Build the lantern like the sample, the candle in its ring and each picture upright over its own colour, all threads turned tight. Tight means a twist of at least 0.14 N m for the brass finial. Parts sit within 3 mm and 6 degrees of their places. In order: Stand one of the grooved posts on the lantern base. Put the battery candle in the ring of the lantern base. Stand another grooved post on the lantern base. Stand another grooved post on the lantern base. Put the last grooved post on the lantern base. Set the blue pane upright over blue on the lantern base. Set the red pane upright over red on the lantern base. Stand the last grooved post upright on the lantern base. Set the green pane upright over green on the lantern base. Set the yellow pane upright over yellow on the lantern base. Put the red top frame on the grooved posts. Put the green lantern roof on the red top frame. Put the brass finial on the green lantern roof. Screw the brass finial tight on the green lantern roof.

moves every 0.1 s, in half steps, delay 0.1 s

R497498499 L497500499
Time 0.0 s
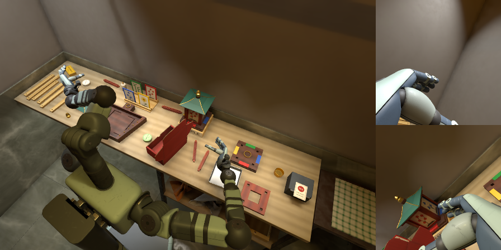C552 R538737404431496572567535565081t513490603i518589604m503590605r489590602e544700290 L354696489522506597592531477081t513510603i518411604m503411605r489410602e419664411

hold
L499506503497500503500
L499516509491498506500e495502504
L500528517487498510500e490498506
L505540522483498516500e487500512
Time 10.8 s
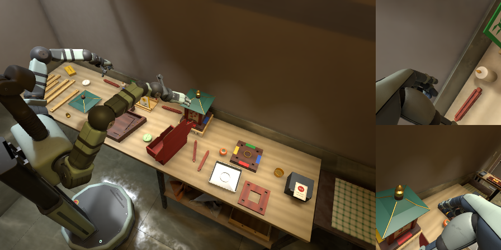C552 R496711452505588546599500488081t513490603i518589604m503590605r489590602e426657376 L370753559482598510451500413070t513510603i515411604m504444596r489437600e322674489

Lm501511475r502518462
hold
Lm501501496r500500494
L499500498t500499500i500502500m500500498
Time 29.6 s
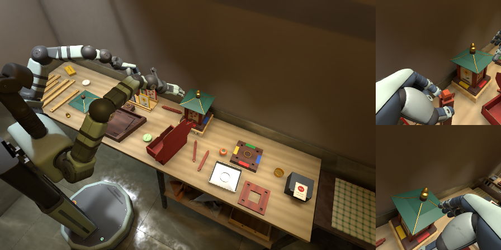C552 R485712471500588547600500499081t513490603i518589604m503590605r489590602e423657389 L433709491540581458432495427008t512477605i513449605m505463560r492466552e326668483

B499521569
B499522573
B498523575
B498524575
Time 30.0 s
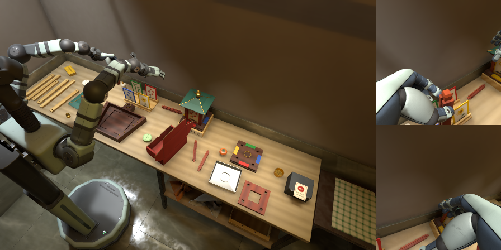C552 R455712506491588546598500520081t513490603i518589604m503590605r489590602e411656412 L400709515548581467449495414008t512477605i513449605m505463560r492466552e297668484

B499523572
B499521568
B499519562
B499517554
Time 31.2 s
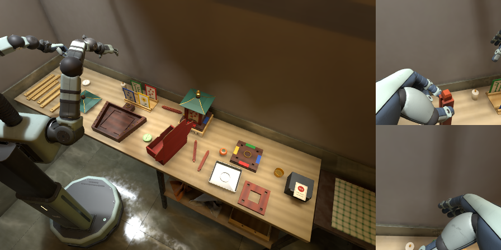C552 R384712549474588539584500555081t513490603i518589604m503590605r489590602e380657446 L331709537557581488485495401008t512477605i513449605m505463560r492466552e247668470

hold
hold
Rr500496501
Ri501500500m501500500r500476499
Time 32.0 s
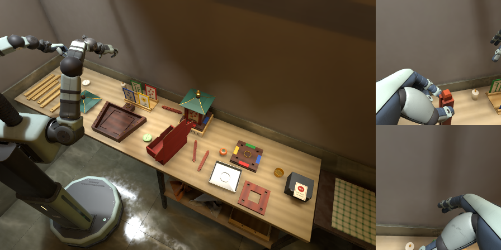C552 R384712549474588539584500555081t513490603i519589604m504590605r490542586e380657446 L330709537557581488485496401008t512477605i513449605m505463560r492466552e247668470

hold
Rr500500495
R501504497t500503501i500495501m500497500
R501518502t500506501i500491501m500494500
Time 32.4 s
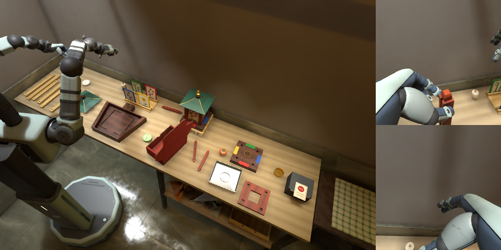C552 R384711549474588539584500555081t513489603i520589604m505590605r492533557e380657446 L330709537557581488485496401008t512477605i513449605m505463560r492466552e247668470

R502538506t500509501i500489501m500491500
R503566514t500511501i500489500m500489500
R505588517t500510500i500496500m500489500
R504598520t500504500i500496500m500495500
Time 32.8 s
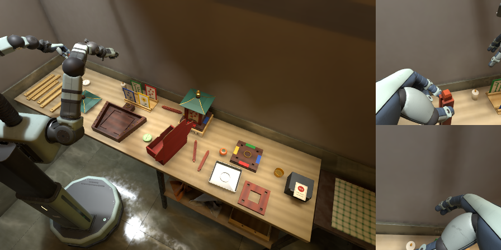C552 R385723552474589539584500555065t513500605i520576605m505579605r492534556e381662452 L330709537557581488485496401008t512477605i513449605m505463560r492466552e247668470

R505600522t500504500m500496500
R504600520t500504500i500497500m500498500r500500499
R504600520t499500500i501500500m500499500
R506600519502502499500t500502500i500499500m500499500
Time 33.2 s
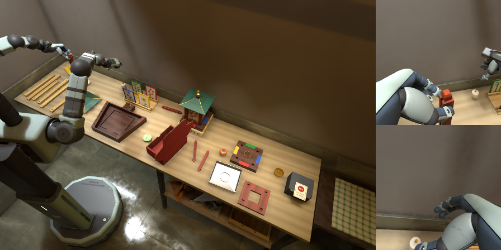C552 R386743556474589539583500555057t513504605i520573605m505574605r492534556e382670460 L330709537557581488485495401008t512477605i513449605m505463560r492466552e247668470

R506598519t500499500i500501500
R504594520r500500501
R502582516
R502558510
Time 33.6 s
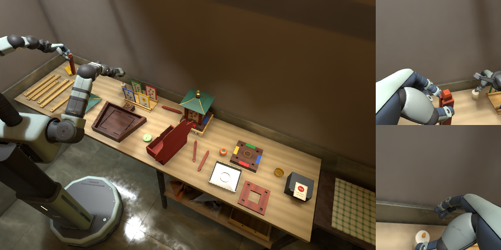C552 R387765561475588539584500554056t513505605i520574605m505573605r492534555e381685469 L330709537557581488485496401008t512477605i513449605m505463560r492466552e246668470

R501532504
hold
R501500497
hold
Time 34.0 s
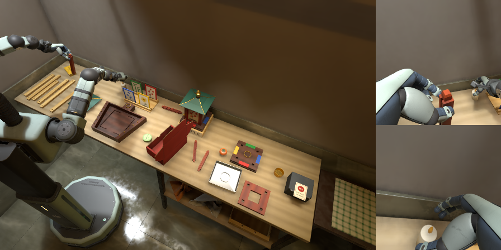C552 R387774563475588539584500555056t513505605i520574605m505573605r492534556e381692472 L330709537557581488485495401008t512477605i513449605m505463560r492466552e246668470

hold
R502504499
R504510500
R510520503
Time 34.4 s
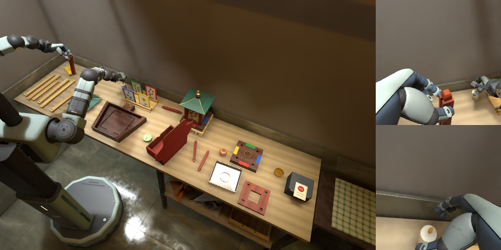C552 R387775563475588539584500555056t513505605i520574605m505573605r492534556e381693472 L330709537557581488485496401008t512477605i513449605m505463560r492466552e246668470

R514528507
R513532506501500502500
R508532503
R504530500
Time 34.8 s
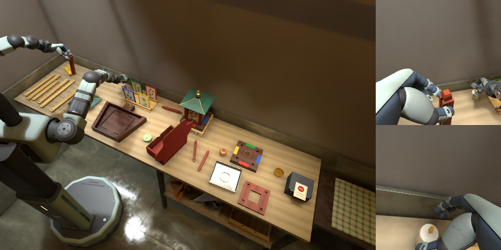C552 R390781565474588539584500555056t513505605i520574605m505573605r492534556e382698474 L330709537557581488485495401008t512477605i513449605m505463560r492466552e246668470

R499526498
R499524496
R499522496
R501514497
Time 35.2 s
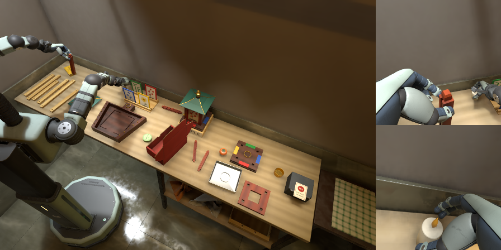C552 R390788565474588539584500555056t513505605i520574605m505573605r492534556e382705475 L330709537557581488485496401008t512477605i513449605m505463560r492466552e246668470

R501504497
hold
Rt500501500i500499500m500498500
Rt500504500i500496500m500495500
Rm500495500
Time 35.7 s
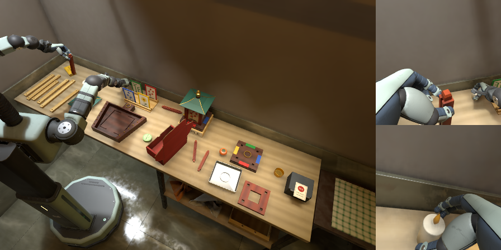C552 R390790565474588539584500555056t513505605i520574605m505573605r492534556e382705475 L330709537557581488485496401008t512477605i513449605m505463560r492466552e246668470

Rt500504500i500496500m500495500
Rt500504500i500495500m500495500
Rt500504500m500495500
Rt500504500i500495500m500495500
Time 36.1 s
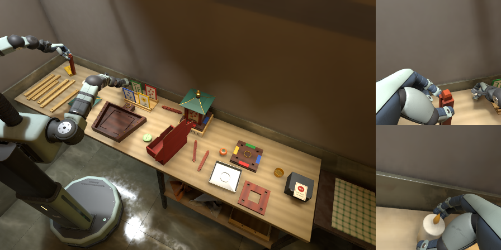C552 R390789565474588539584500555046t513509605i520569605m505567605r492534556e382705475 L330709537557581488485495401008t512477605i513449605m505463560r492466552e246668470

Rt500504500i500495500m500495500
Rt500504500i500495500m500495500
Rt500504500i500495500m500495500
Rt500505500i500494500m500495500
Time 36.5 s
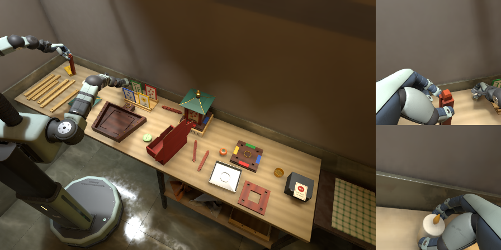C552 R390789565474588539584500555036t513514605i520563606m505561605r492534556e382705475 L330709537557581488485495401008t512477605i513449605m505463560r492466552e246668470

Rt500500499i500494500m500500499
Ri500494500
Rt500507499i500497499m500496499r500500499
Rt501520497i499494498m500491498r500500498
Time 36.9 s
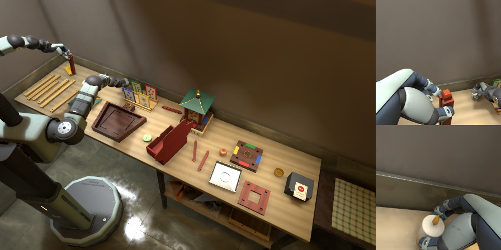C552 R390789565474588539584500555033t513513604i520557606m505560605r492534556e382705475 L330709537557581488485495401008t512477605i513449605m505463560r492466552e246668470

Rt502525495i499492497m500489497r500500497
R499496496t502522495
R499488498i499490497m499489496r500500498
R499478498r500500498
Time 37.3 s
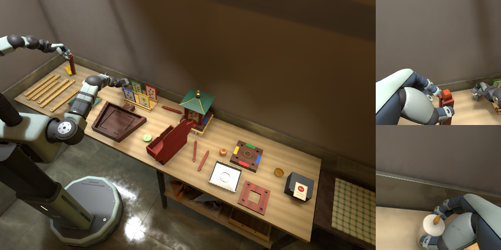C552 R390789565474588539584500555029t513516605i520558605m506558605r492534553e382705475 L330709537557581488485496401008t512477605i513449605m505463560r492466552e246668470

R498460494r500500498
R498442490500498500500
R491426478500492500500r500500498
R484420461500486500500
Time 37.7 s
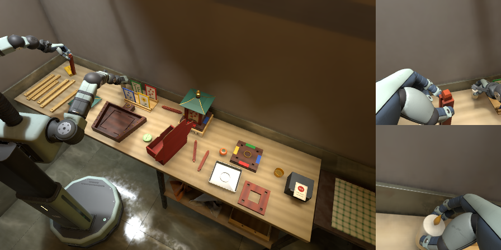C552 R390781565474588539583500555029t513516605i520557605m505558605r492534551e382698473 L330709537557581488485495401008t512477605i513449605m505463560r492466552e246668470

R481416452500484500500
R480414450500482500500r500501498
R479416448500480500500t502524493i498489497m500487495
R479416448500480500500t502527492i498488497m500486495r500501498
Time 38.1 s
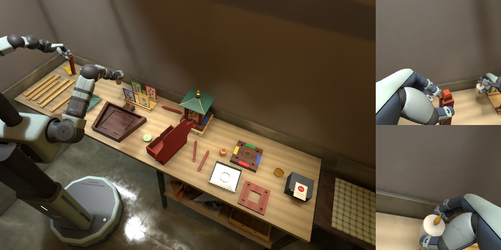C552 R386763556470588536576500564029t513516605i520557605m505558605r492534549e387679464 L330709537557581488485495401008t512477605i513449605m505463560r492466552e246668470

R479416448498482501500t502525493m500487495
R479416448498482501500t502526492m500486495r500501499
R479416448500480500500t501521495i499490497m500489496
R480418450500480500500r500501499
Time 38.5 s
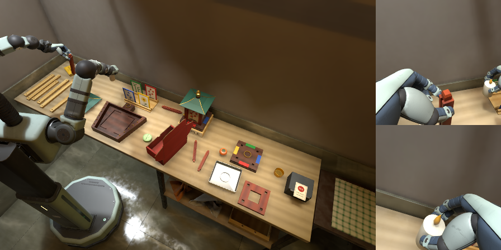C552 R381745544464588531566500575029t513516605i520557605m505558605r492535547e391664451 L330709537557581488485495401008t512477605i513449605m505463560r492466552e246668470

R481420452500482500500
R480428456500484500500
R485448467500488500500
R492468480500492500500
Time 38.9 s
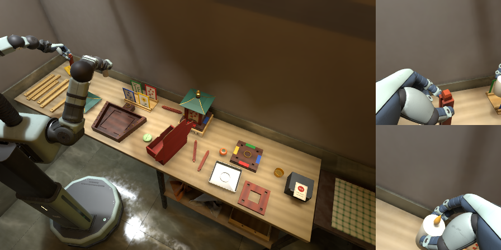C552 R377728534460588526555500583029t513516605i520557605m505558605r492536547e393654436 L330709537557581488485496401008t512477605i513449605m505463560r492466552e247668470

R496484491
hold
hold
hold
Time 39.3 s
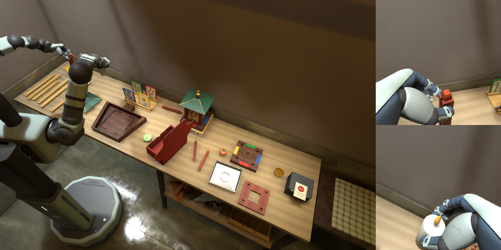C552 R376723531460588525552500585029t513516605i520557605m505558605r492536547e394653433 L330709537557581488485495401008t512477605i513449605m505463560r492466552e247668470

hold
hold
hold
R499498496
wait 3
R499498498 B499495498
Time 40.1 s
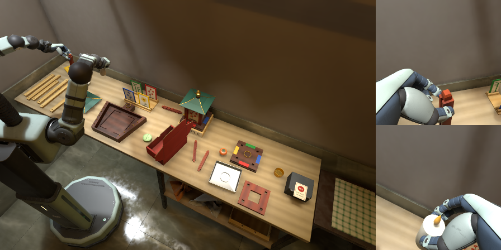C552 R376723531460588525553500585029t513516605i520557605m505558605r492536547e394653432 L330709537557581488485495401008t512477605i513449605m505463560r492466552e247668470

B496486496
R503498497500500500500 B493477493
B491468491
B488459488
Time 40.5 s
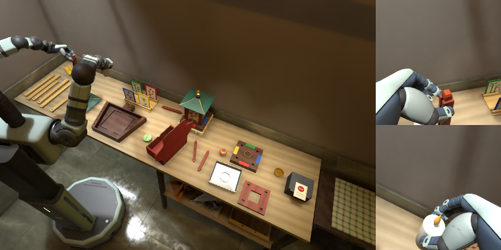C552 R384723528460588525554500584029t513516605i520557605m505558605r492536547e399653429 L338709534557581487484495401008t512477605i513449605m505463560r492466552e253668468

B486452486
B485448484
B484444483
B482440482
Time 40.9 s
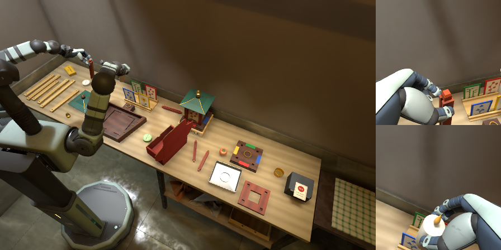C552 R412723515461588527558500582029t513516605i520557605m505558605r492536547e420653417 L367709523556581484479496402008t512477605i513449605m505463560r492466552e276668462

B482439482
B482439482
B482441482
B483444483
